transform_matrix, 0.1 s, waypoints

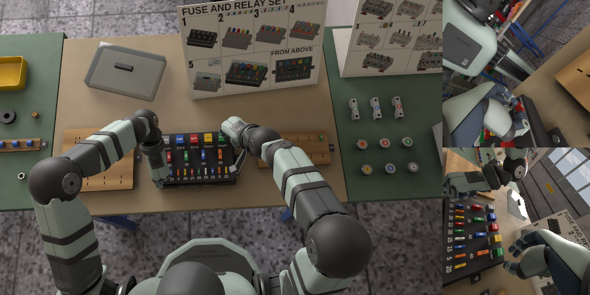R 464 -104 1013, 0 0 -100, 82 58 0, 16, tips 12 25 104, 20 53 105, 5 53 105, -9 34 56. L 401 107 903, -1 0 -100, 97 23 -1, 7, tips 15 -25 90, 15 -52 92, 5 -37 54, -8 -34 50. Base. Camera 159 -68 1897, 31 -1 -95, -4 -100 -1
right matrix: -0.579 0.815 -0.001 0.464 0.815 0.579 -0.002 -0.104 -0.001 -0.001 -1.000 1.013; gripper: 0.016; thumb: 0.012 0.025 0.104; index: 0.020 0.053 0.105; middle: 0.005 0.053 0.105; ring: -0.009 0.034 0.056
left matrix: -0.232 0.973 -0.010 0.401 0.973 0.232 0.002 0.107 0.004 -0.009 -1.000 0.903; gripper: 0.007; thumb: 0.015 -0.025 0.090; index: 0.015 -0.052 0.092; middle: 0.005 -0.037 0.054; ring: -0.008 -0.034 0.050
base: 0.000 0.000 0.000

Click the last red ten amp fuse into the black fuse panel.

right matrix: -0.579 0.815 -0.001 0.465 0.815 0.579 -0.002 -0.103 -0.001 -0.001 -1.000 1.013; ring: -0.009 0.033 0.055
left matrix: -0.229 0.973 -0.004 0.402 0.973 0.229 0.002 0.108 0.003 -0.004 -1.000 0.907; gripper: 0.000; thumb: 0.015 -0.028 0.088; index: 0.016 -0.047 0.089; middle: 0.005 -0.038 0.053; ring: -0.008 -0.035 0.048
